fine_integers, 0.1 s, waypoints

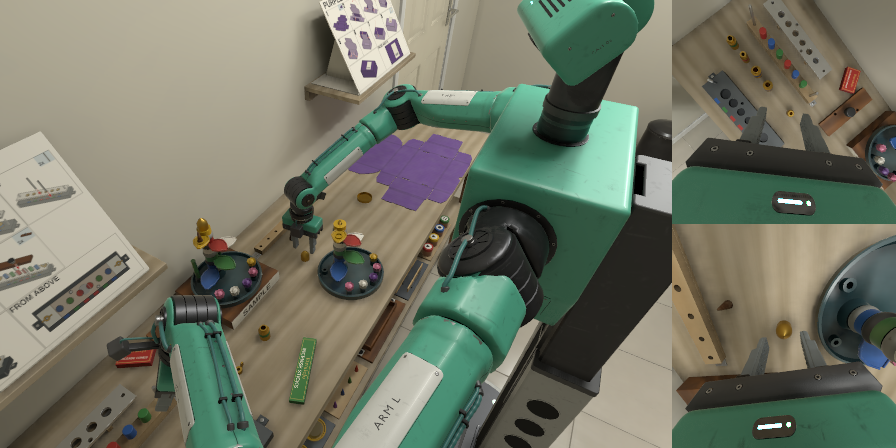R 605 -65 56, 0 1 -100, -100 -9 0, 47. L 514 515 254, 33 27 -90, 65 -76 1, 51. Base. Camera 72 670 975, 37 -64 -67, -87 -49 0
60507,-6541,5560,-23159,21158,39,4691,51372,51480,25428,-27462,-10199,-6195,5069,0,0,0

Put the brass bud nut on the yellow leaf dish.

60410,-6784,2615,-23143,21271,18,4191,51375,51495,25421,-27464,-10166,-6214,5069,4,-56,2
